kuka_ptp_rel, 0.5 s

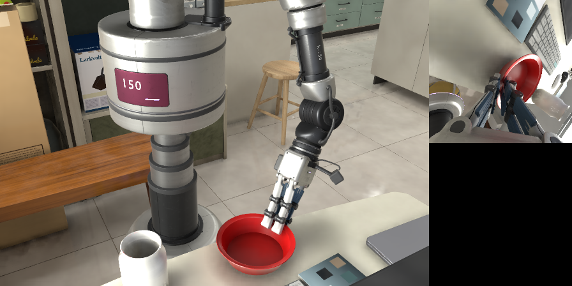R joints -68 80 84 -64 38 62, 336 388 44, 50 -23 -83, 76 -34 55, 9. Torso joints 201. Camera 1058 468 663, -83 -25 -51, -29 96 0

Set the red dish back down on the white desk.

PTP_REL {A1 -0.01, A2 0.82, A3 -0.77, A4 -0.04, A5 -0.02, A6 0.07}
GRIP(0.0)
